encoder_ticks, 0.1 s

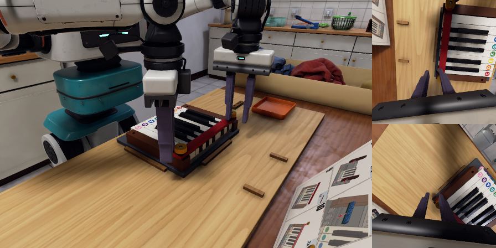R joints 103 34 -96 90 -80 91 -161, 501 -165 887, 1 0 -100, -59 81 -1, 32. L joints 109 13 -110 71 113 -83 156, 536 63 886, 0 0 -100, -97 -22 0, 32. Torso joints 256. Base. Camera 767 -443 1145, -55 70 -46, 79 62 0
3216,2435,953,3068,1139,3083,213,32,3292,2192,799,2851,3333,1108,3822,32,256,0,0,2048

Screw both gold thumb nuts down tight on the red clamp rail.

3212,2402,957,3055,1143,3083,233,32,3304,2228,800,2920,3329,1116,3854,32,256,0,0,2048
